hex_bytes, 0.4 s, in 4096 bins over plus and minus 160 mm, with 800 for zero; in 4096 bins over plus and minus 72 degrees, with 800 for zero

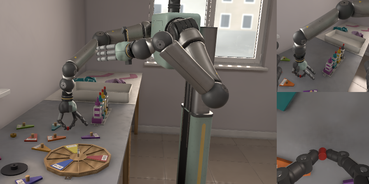R -357 547 1456, 0 100 0, 86 0 52, 8, tips 0 -15 144, 23 97 134, 0 11 146, -23 96 134. L -97 123 1248, -50 16 85, 86 -4 51, 126, tips 0 76 145, 23 -74 147, 0 -74 147, -23 -74 147. Base. Camera 585, 1 23 97, 100 -4 0

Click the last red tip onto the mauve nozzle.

88793536E809803884FFF80080080080079783F8008008008007B7833800800800800800800000800800800800800800800800800800800800800800800
